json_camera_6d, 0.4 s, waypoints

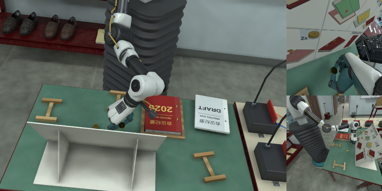R -86 117 1256, 0 48 88, -87 43 -24, 10, tips 17 29 106, 18 64 107, 6 45 64, -10 42 57, -22 41 52. Base. Camera 991, 11 -74 -66
{"arm": {"position": [-0.086, 0.117, 1.256], "rotation": [0.487, 0.766, -0.419, -0.874, 0.426, -0.236], "gripper": 0.010, "thumb": [0.017, 0.029, 0.106], "index": [0.018, 0.064, 0.107], "middle": [0.006, 0.045, 0.064], "ring": [-0.010, 0.042, 0.057], "little": [-0.022, 0.041, 0.052]}, "base": [0.000, 0.000, 0.000]}

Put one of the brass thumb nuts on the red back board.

{"arm": {"position": [-0.044, 0.085, 1.268], "rotation": [0.819, 0.561, -0.118, -0.572, 0.788, -0.228], "gripper": 0.007, "thumb": [0.017, 0.030, 0.105], "index": [0.019, 0.059, 0.105], "middle": [0.006, 0.045, 0.064], "ring": [-0.010, 0.041, 0.058], "little": [-0.021, 0.041, 0.053]}, "base": [0.000, 0.000, 0.000]}
